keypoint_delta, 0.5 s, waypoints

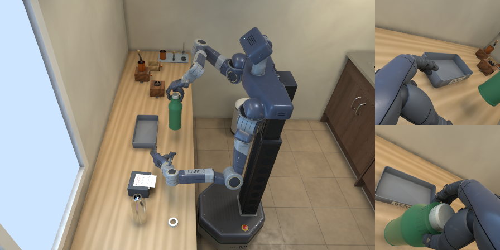R -36 1024 1348, 0 100 0, -96 0 29, 50, tips 15 14 124, 25 79 125, 6 80 126, -10 42 56, -22 42 51. L -87 1198 1089, 27 34 90, 96 0 -29, 96, tips 15 11 123, 24 -105 124, 6 -105 125, -10 -40 67, -22 -39 59. Base. Camera 1346, 2 67 74, 100 -3 0

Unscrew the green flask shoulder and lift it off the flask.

R487519381485500501514499496t504541487i497479496m500478493r500500500l501499501 L500500499t500501500i500500500m500500500r500500500l500500500 B500500500
